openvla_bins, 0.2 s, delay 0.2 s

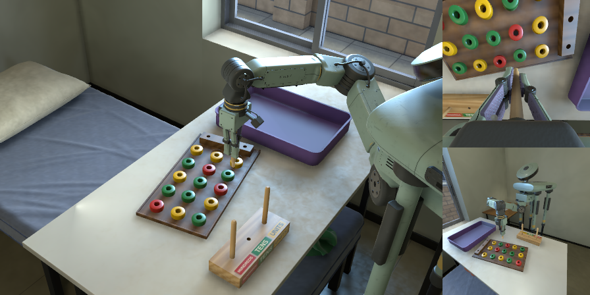R 36 4 1515, -3 79 62, 58 -49 65, 11. Base. Camera 1065, 2 -79 -61

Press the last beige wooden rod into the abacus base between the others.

134 151 98 128 128 128 0 128 128 128
